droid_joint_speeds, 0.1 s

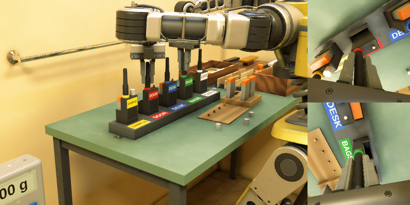R joints 103 15 -103 90 -77 81 162, 439 -13 960, 0 -1 -100, 100 1 0, 17. L joints 95 50 -94 108 -87 89 -162, 424 205 955, 0 0 -100, -65 -76 0, 17. Torso joints 396. Base. Camera -425 1123 1276, 63 -71 -31, -75 -67 0

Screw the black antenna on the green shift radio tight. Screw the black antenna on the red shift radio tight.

[0.00, 0.00, 0.00, 0.00, 0.00, 0.00, 0.02, 0.76, 0.00, 0.00, 0.00, 0.00, 0.00, 0.00, 0.00, 0.71, 0.000, 0.000, 0.000, 0.00]
